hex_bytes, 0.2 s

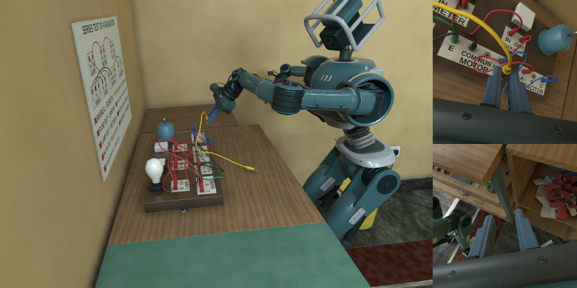R 264 514 1812, -53 71 -46, -67 -1 74, 28. L -48 419 1280, -62 77 13, -22 -34 92, 11. Base. Camera 595, -2 38 92, 100 5 0

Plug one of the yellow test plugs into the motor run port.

800800800800800800BEA8557C69CE8C18B296EFFF800800800
